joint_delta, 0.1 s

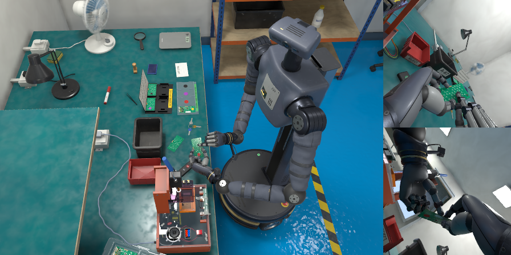R joints -8 11 -51 94 -132 -56 88, 432 -11 158, 97 -22 -7, 17 50 85, 0, tips 15 40 124, 17 53 126, 7 45 63, -10 43 56, -22 42 51. L joints 13 32 -40 90 129 -35 -4, 454 12 146, -27 -96 1, -95 27 13, 19, tips 15 -22 124, 15 -69 125, 7 -43 65, -10 -41 58, -21 -40 53. Torso joints 738. Base. Camera 758 838 1542, -19 -56 -81, -95 32 0

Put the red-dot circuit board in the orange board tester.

R496500498503499499497500t501497500i500503500m500500500r500500500l501500500 L500500500500500500500485t500492498i501507498m500500499r500499499l500500499 B500500500
